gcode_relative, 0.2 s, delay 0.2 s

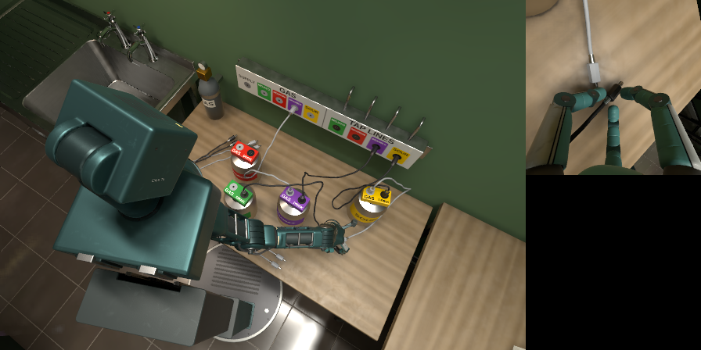R 197 -434 39, -20 -35 -91, -98 3 20, 26, tips 0 -21 152, 18 11 152, -18 10 152. Base. Camera -86 -217 1293, 40 10 -91, 18 -98 -2

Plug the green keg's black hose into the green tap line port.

G91 G1 X-0.1 Y-0.8 Z-9.8 A0.0 B0.0 C0.0 S25.6
